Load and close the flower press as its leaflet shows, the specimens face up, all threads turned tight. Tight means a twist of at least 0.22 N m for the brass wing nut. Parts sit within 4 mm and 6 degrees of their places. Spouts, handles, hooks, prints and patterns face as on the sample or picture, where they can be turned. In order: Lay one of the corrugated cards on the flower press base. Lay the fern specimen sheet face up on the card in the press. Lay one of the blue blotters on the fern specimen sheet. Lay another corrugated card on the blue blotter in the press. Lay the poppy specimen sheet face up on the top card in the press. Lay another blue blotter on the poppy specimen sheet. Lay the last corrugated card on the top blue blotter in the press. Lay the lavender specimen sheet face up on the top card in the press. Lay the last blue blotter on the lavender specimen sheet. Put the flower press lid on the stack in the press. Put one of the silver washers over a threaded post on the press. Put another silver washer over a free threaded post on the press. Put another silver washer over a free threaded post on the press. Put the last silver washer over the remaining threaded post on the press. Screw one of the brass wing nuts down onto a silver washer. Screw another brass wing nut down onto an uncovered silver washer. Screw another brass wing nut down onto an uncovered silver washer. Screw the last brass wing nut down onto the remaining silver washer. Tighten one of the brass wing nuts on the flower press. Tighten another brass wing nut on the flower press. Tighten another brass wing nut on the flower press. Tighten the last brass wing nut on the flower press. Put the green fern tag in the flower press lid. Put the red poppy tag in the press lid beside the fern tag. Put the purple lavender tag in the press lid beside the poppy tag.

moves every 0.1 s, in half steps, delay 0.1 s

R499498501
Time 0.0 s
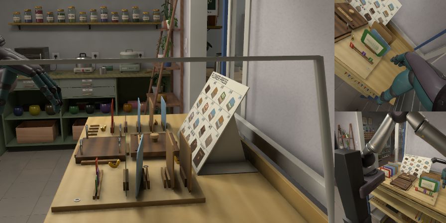C513 R425538433500600500596500527096t515488623i521606624m504606625r487607622l472604602e363437485

R501500504
R511500517501500501500
R529500536501502504500
R552502563501502507500
R574502592501504510500e532480536
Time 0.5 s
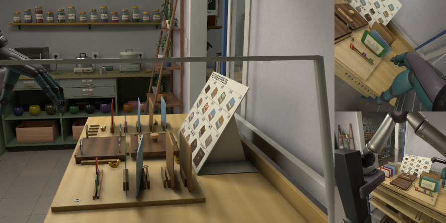C513 R427539436499600501596501526096t515488623i521606624m504606625r487607622l472604602e365436487

R589504622501504513500e537476548
R598506652500504514500e541472560
R602504679498504513500e542468573
R599504705497504511500e541466583
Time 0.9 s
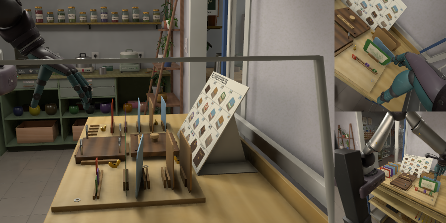C513 R442540456491600502597508524096t515488623i521606624m504606625r487607622l472604602e372431496

R587502724494504508500e533464590
R571502736e525464595
R550500743494502500500e515464597
R528498741494500494500e503468593
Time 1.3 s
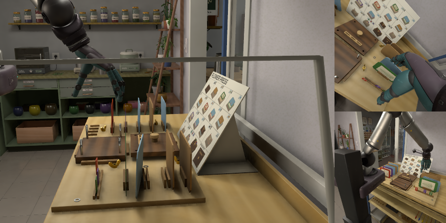C513 R455540492486599499597513522096t515488623i521606624m504606625r487607622l472604602e376426511

R510494734496498490500e492470588
R492492718499496487500e485474580
R478492698503494486500e480478569
R468492672503494486500e477480557
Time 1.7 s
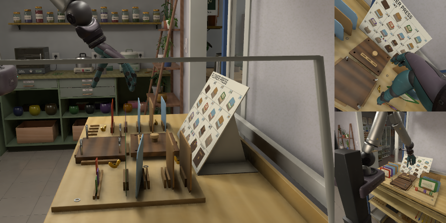C513 R457540530491600496597509523096t515488623i521606624m504606625r487607622l472604602e374421525

R464492642505494487500
R466492612506494489500
R473494579506496492500
R482496548
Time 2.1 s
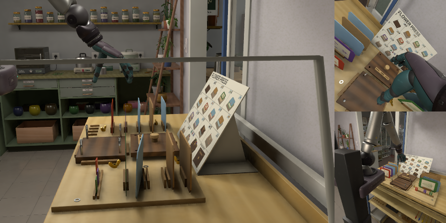C513 R452539553498600498597502526096t515488623i521606624m504606625r487607622l472604602e371419532

hold
hold
hold
hold
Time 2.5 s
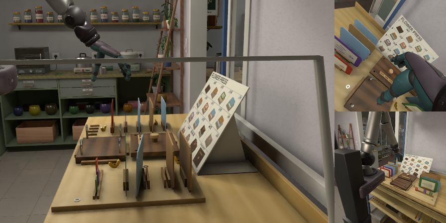C513 R450538557500600500596500526096t515488623i521606624m504606625r487607622l472604602e370418533

hold
hold
hold
R497498497
hold
hold
R496498498
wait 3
B494496492
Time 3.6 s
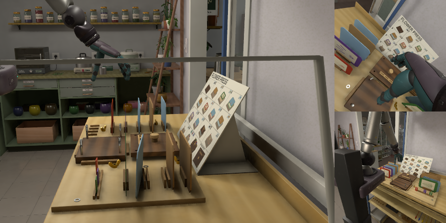C513 R450538557500600500596500526096t515488623i521606624m504606625r487607622l472604602e370418533

B483489475
B472481459
B466478451
B467479454
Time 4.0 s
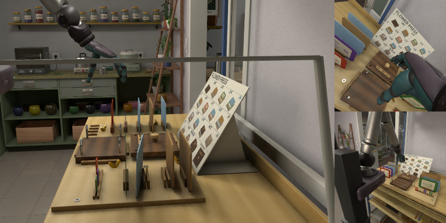C513 R445538539500600499598500518096t515488623i521606624m504606625r487607622l472604602e360418519

B477485466
B490494485
hold
hold
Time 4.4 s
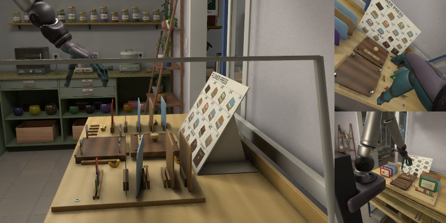C513 R437538521500600500600500510096t515488623i521606624m504606625r487607622l472604602e355418512

hold
hold
hold
hold
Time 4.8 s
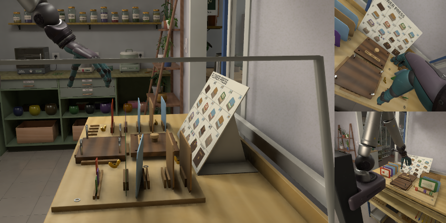C513 R438538523500600500600500510096t515488623i521606624m504606625r487607622l472604602e355418513

hold
hold
hold
hold
Re491506505
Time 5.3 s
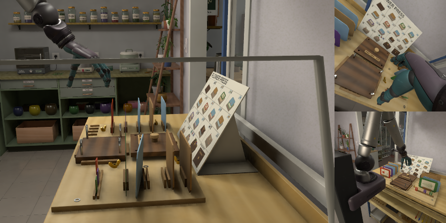C513 R438538523500600500600500510096t515488623i521606624m504606625r487607622l472604602e355418513

Re486510508
R499496499e478516512
Re474518514
Re471522516
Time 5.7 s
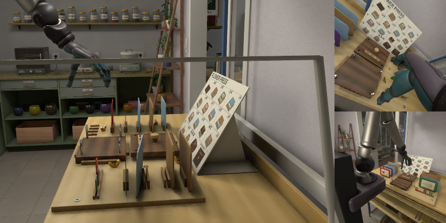C513 R438538523500600500600500510096t515488623i521606624m504606625r487607622l472604602e352421514

Re470528518
R497498500e466532519
Re464536520
Re461540520
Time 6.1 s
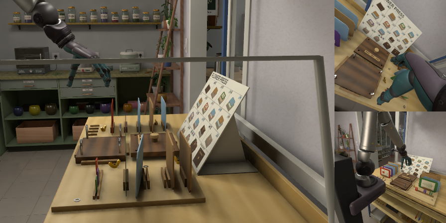C513 R438538523500600500600500510096t515488623i521606624m504606625r487607622l472604602e347425517

Re461544520
Re460548519
Re460550519
Re463552519
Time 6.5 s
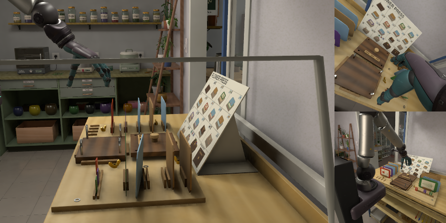C513 R438538523500600500600500510096t515488623i521606624m504606625r487607622l472604602e341433520

Re464552518
Re466552516
Re469554513
Re470554515
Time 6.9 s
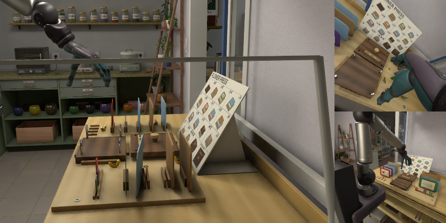C513 R438538523500600500600500510096t515488623i521606624m504606625r487607622l472604602e335441523

Re471554513
Re474554514
Re477554511
Re477554511
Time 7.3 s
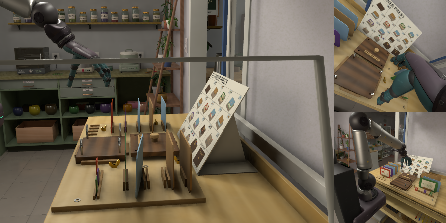C513 R438538523500600500600500510096t515488623i521606624m504606625r487607622l472604602e331450525

R499500499e480554511
R499500499e481554509
Re484548507
Re489538505
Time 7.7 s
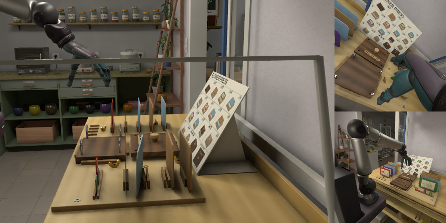C513 R438538523500600500600500510096t515488623i521606624m504606625r487607622l472604602e327459526

Re493530504
R499500499e494524503
Re496518501
hold
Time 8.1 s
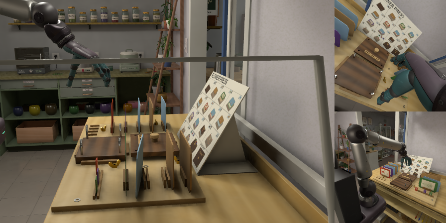C513 R438538523500600500600500510096t515488623i521606624m504606625r487607622l472604602e326463527

hold
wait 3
Ri501500500r500489501l500498501
Ri502500500m501500500r500458494l502476507
Ri502500500m502500500r502437467l506446496
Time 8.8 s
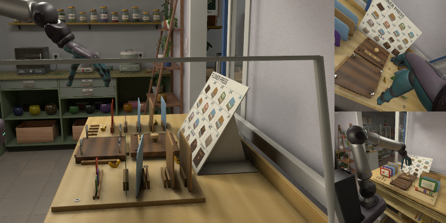C513 R438538523500600500600500510096t515488623i522605624m504606625r487599622l472602603e326464527

Rm502500500r503450448l507439468
Rl505462455
Rl501489465
Rl500500486
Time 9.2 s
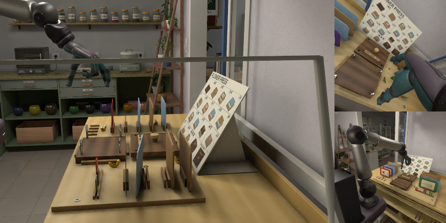C513 R438538523500600500600500510096t515488623i523606624m506606625r490540572l479537570e326464527

R499500499t500501500i501499500m500499500r500501495l500501494
R504502496t500512501i500485501m500488500
R513506488i500485501
R530514477t500514501i500487500m500488500r500500499
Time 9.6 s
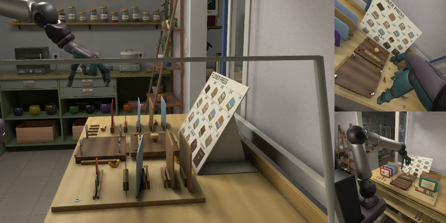C513 R438538523500600500600500510087t515495624i523596626m506599625r490540567l479539560e327464526

R549522462t500512500i500489500m500488500
R568530449t500513500i500488500m500488500
R581534440t500513500i500488500m500488500
R589536434t500512500i500488500m500488500
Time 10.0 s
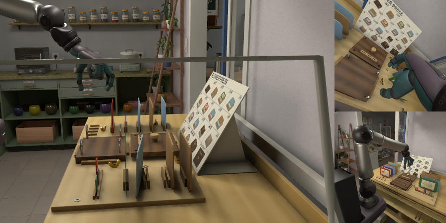C513 R447542517500600500599500510056t515510624i523580625m506584625r490540566l479539560e338464521

R591538433t500510500i500488500m500488500
R592538431t500509500i500490500m500488500
R592540431t500509500i500495500m500495500
R592538431500502497500t500503500i500497500m500495500
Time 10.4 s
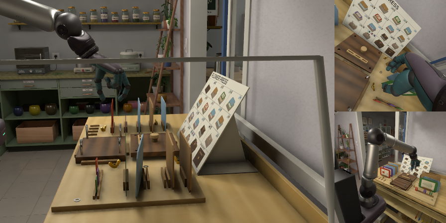C513 R462548506499600500599501510029t515523625i523567625m506569626r490540566l479539560e355468513

R591538433t500504500m500496500
R589538431t500505499i500496499m500496499l500500499
R589538431500502500500t501517496i499492498m500492497r500500497l501501498
R591540433t500501500i500501500m501500500r499500500l501500500
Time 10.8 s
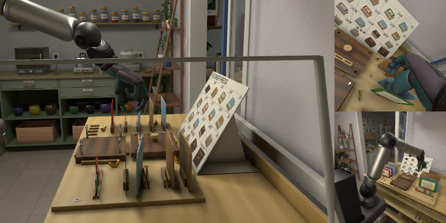C513 R478554495500600500600500509019t515530624i523563625m506565625r490540566l478539559e371475505

R591538433m500502501r500500501l500500501
R586538437l500500501
R581534440
R568528449
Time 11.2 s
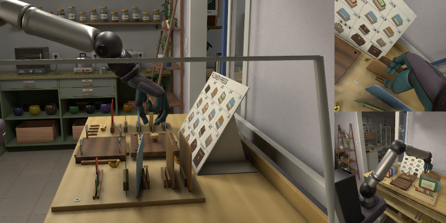C513 R493561485499600500600501509020t515530624i523565625m506565625r490540566l479539560e385487498

R550522463
R530512477
hold
R504500496
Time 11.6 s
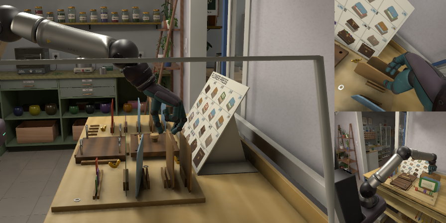C513 R501565479499600500600501509020t515529624i523565625m506565625r490540566l479539560e391494495

hold
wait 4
R497498503
hold
hold
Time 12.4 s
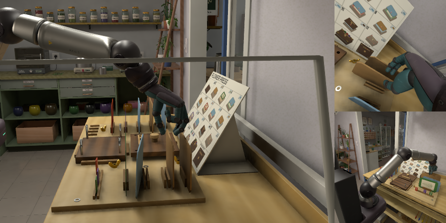C513 R502565479500600500600500509020t515529624i523565625m506565625r490540566l479539560e391494495

R499498501
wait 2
Rt500502500i500499500m500499500
R497500503t500504500i500496500m500495500
R497504506
R497512506499498499500t501511497i499495499m500495498r500500499l500500499
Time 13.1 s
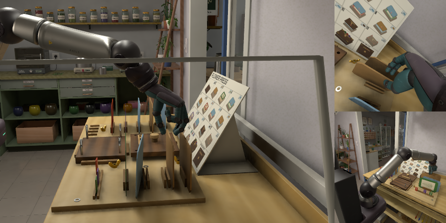C513 R502565479500600500600500509015t515532624i524563625m506562625r490540566l479539560e391494496

R498520504t500501500i500499500m500499500l501500500
R499524501t501511496i499495498m500495498r500500498l500500499
R497522500t502518493i499490497m500491496r500500497l500500497
Rt499496502i501501501m500502501r500500501l500500501
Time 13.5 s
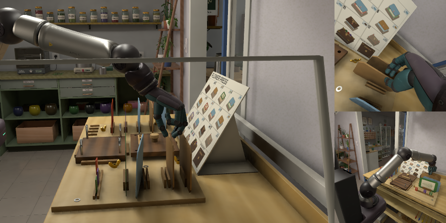C513 R502568479500600500600500510002t516541622i523558624m506557624r490540565l479539559e392494495

Rt499490503
R497508500501500501500t499488503i501504501m500505502l500500502
Rt500495501m500502501
Rt500499500m501500500
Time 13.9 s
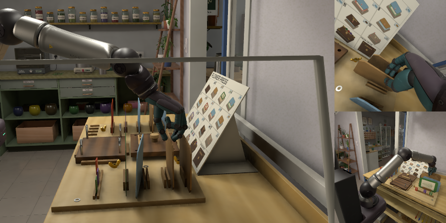C513 R502570479500600500600500510013t515532625i524560625m506561625r490540566l479539560e392495495

Rt500501500m500499500
Rt500507500i500496500m500495500
Rt500506500m500495500
R497500503t500506500i500495500m500494500
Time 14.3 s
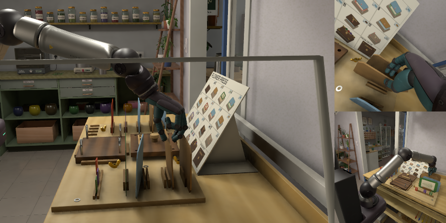C513 R502570479500600500600500510008t515535625i524559625m506558626r490540566l479539560e392495495

R497502503t500505500i500495500m500494500
Rt500505500i500495500m500494500
Rt500500499i500495500m500500499
R497502500t501507497i499499499m499497498r500500499
